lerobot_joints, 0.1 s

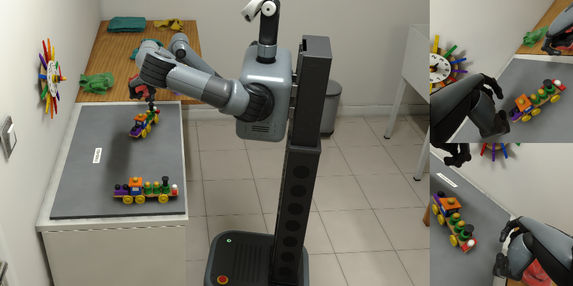R joints 10 23 6 128 28 -99 4, 514 -304 136, 0 -1 -100, 98 18 0, 13, tips 17 26 108, 26 66 109, 6 44 75, -13 40 67. L joints 109 40 -93 99 -105 64 -101, 513 -81 185, 0 1 -100, -98 18 0, 13, tips 17 -26 107, 26 -66 109, 6 -44 75, -13 -40 67. Torso joints 612. Base. Camera 28 1480 1073, 10 -83 -55, -99 -14 3
{"right_j1.pos": 9.9, "right_j2.pos": 23.1, "right_j3.pos": 6.1, "right_j4.pos": 128.1, "right_j5.pos": 27.9, "right_j6.pos": -99.4, "right_j7.pos": 4.2, "right_grip.pos": 13, "right_thumb_x.pos": 17.3, "right_thumb_y.pos": 26.0, "right_thumb_z.pos": 107.6, "right_index_x.pos": 25.7, "right_index_y.pos": 66.4, "right_index_z.pos": 108.7, "right_middle_x.pos": 5.6, "right_middle_y.pos": 43.7, "right_middle_z.pos": 74.7, "right_ring_x.pos": -13.1, "right_ring_y.pos": 40.2, "right_ring_z.pos": 66.7, "left_j1.pos": 109.2, "left_j2.pos": 40.3, "left_j3.pos": -93.0, "left_j4.pos": 99.0, "left_j5.pos": -105.0, "left_j6.pos": 63.5, "left_j7.pos": -101.4, "left_grip.pos": 13, "left_thumb_x.pos": 16.9, "left_thumb_y.pos": -25.8, "left_thumb_z.pos": 107.1, "left_index_x.pos": 25.7, "left_index_y.pos": -66.3, "left_index_z.pos": 108.8, "left_middle_x.pos": 5.6, "left_middle_y.pos": -44.0, "left_middle_z.pos": 74.6, "left_ring_x.pos": -13.1, "left_ring_y.pos": -40.3, "left_ring_z.pos": 66.7, "t1.pos": 612.4, "forward.pos": 0.0, "left.pos": 0.0, "turn_left.pos": 0.0}

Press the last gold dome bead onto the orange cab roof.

{"done": true}
